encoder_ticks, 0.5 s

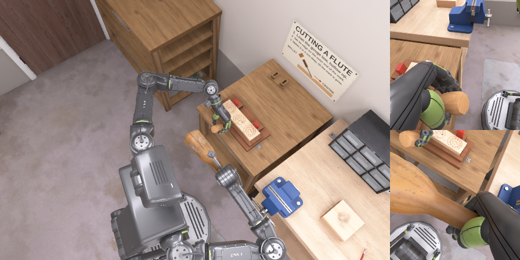R joints 85 21 -75 125 78 -92 92, 306 31 1045, -41 10 -90, 89 26 -38, 0, tips 13 52 118, 20 40 121, 5 35 117, -11 44 118, -28 47 109. L joints 83 72 -90 99 125 -64 -18, 404 263 992, -44 -29 -85, -70 71 12, 23, tips -15 -26 118, 22 -60 123, 4 -68 126, -11 -76 122, -27 -71 109. Torso joints 454. Base. Camera 107 -254 2278, 14 39 -91, 93 -37 -2
3012,2285,1191,3471,2940,1000,3092,0,13,52,118,20,40,121,5,35,117,-11,44,118,-28,47,109,2989,2872,1025,3176,3469,1323,1847,23,-15,-26,118,22,-60,123,4,-68,126,-11,-76,122,-27,-71,109,454,0,0,2048

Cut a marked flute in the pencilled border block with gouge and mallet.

3007,2295,1198,3476,2939,1011,3089,0,16,78,103,17,18,107,5,35,118,-11,43,119,-27,47,109,2993,2862,1030,3160,3472,1312,1846,8,4,-63,106,21,-46,118,4,-54,120,-11,-71,121,-26,-66,108,455,0,0,2048
